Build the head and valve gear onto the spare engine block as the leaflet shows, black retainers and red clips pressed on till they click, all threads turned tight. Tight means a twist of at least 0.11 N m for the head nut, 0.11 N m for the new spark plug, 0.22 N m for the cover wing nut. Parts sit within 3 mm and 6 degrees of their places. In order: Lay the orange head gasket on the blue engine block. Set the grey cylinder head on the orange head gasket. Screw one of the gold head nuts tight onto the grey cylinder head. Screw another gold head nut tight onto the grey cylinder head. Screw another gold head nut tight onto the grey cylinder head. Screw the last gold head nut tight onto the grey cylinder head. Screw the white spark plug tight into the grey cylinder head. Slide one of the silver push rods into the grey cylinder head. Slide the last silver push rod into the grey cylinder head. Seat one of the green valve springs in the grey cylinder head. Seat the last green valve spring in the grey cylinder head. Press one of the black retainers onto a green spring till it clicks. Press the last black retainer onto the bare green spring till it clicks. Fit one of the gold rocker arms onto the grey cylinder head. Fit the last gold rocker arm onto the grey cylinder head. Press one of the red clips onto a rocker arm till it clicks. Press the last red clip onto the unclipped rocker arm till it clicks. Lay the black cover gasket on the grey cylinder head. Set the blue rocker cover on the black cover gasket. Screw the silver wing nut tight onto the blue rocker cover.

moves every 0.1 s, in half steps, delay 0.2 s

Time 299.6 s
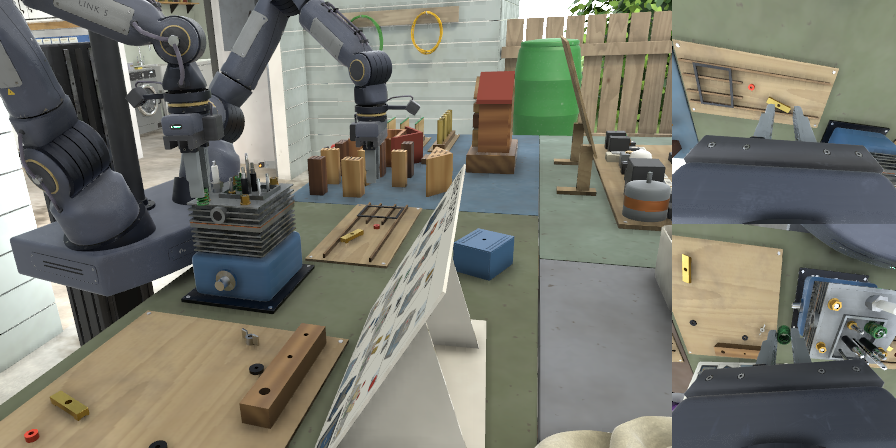C520 R443560465500600500506500600020e371470457 L515581538500600500474500403026e472480588

R513470567500460500500
R513472567502462499500
R513474567502462499500
R512482563500464500500
R509506542500474500500
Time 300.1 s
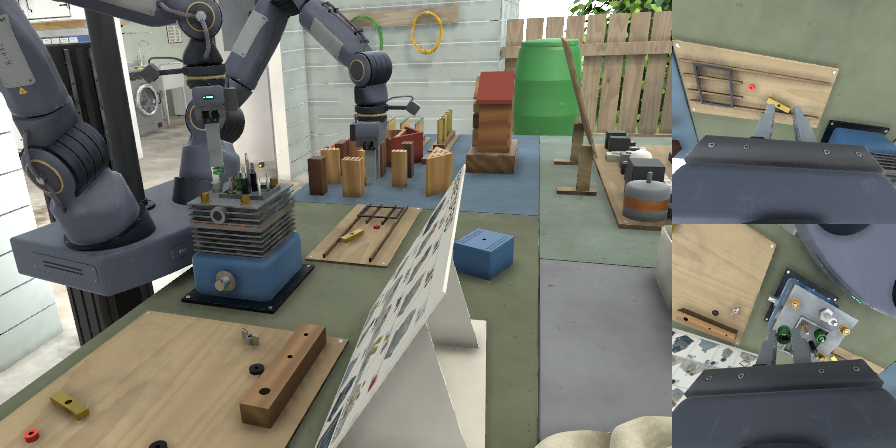C520 R447553482500600500471500596020e377470456 L515581538500600500474500403026e472480588

R502526519500488500500
R498524505
hold
R498500501
hold
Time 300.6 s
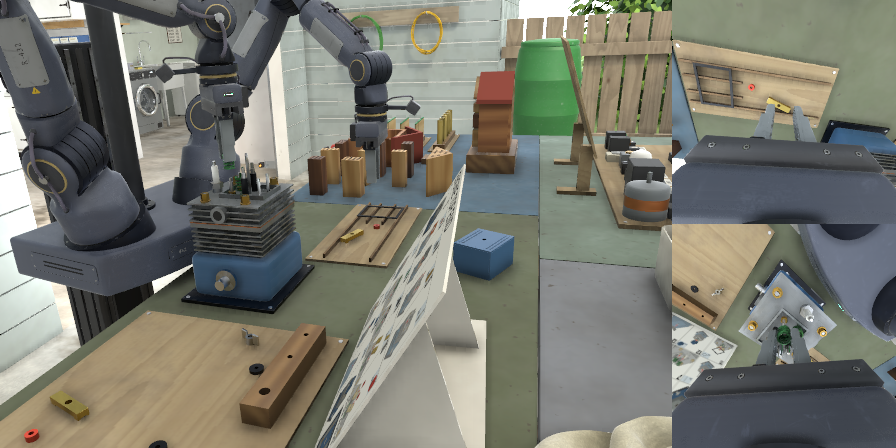C520 R448555490500600500457500590020e383470456 L516581538500600500474500403026e472480588

hold
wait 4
R497512499
R497528499
R496536500
R496534502
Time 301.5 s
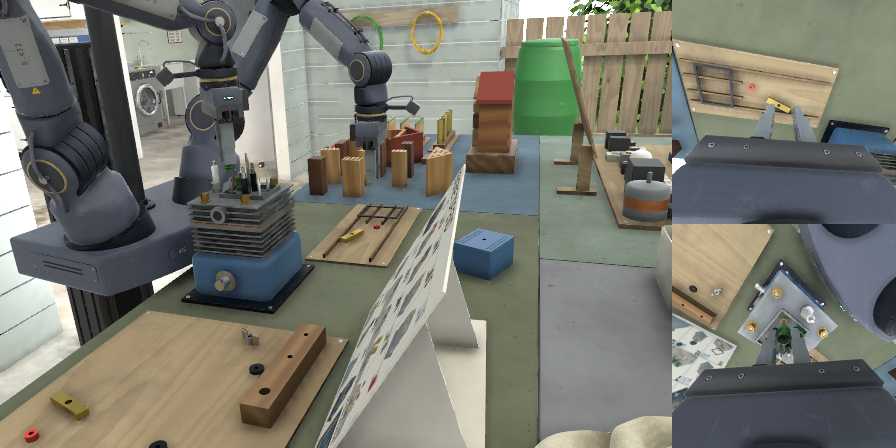C520 R448558490500600500457500590020e384471455 L515581538500600500474500403026e472480588

R496530502
R497526499
R497522499
R498518501
R498510501
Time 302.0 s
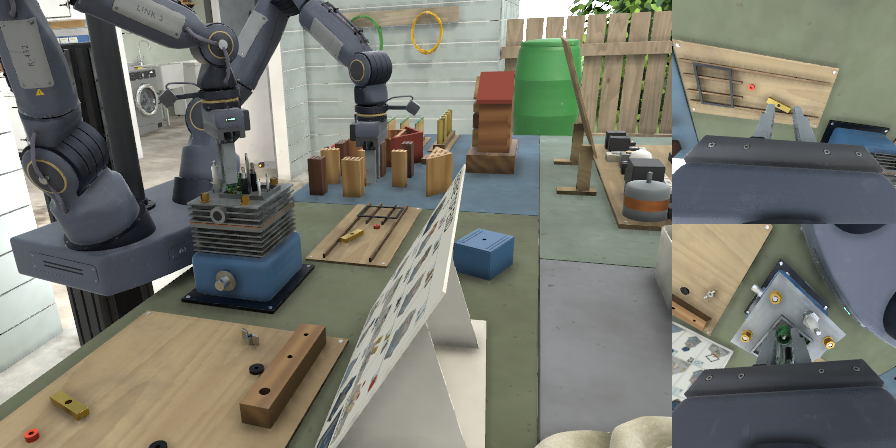C520 R448566489500600500457500590020e388471455 L515581538500600500474500403026e472480588

hold
hold
R498498501500500500510
R498498501500500500505
hold
hold
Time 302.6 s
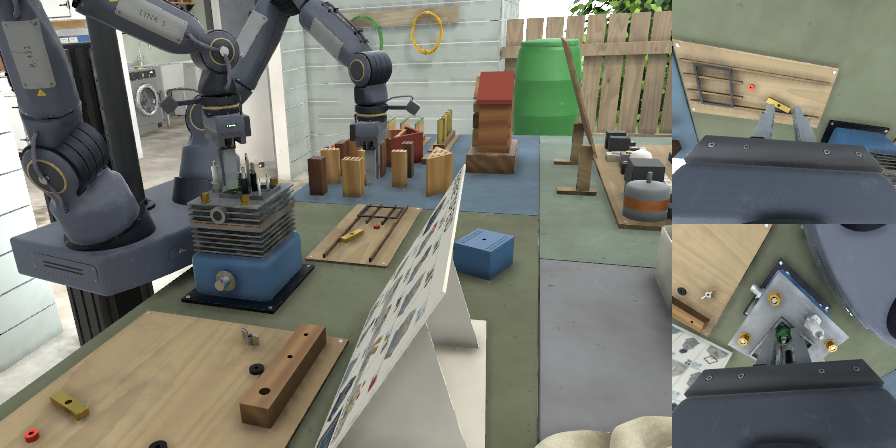C520 R448567490500600500457500590028e389471454 L515581538500600500474500403026e472480588

hold
hold
R497496499
R498474496500502500500
R501454488500506500500
R508454455500516500500
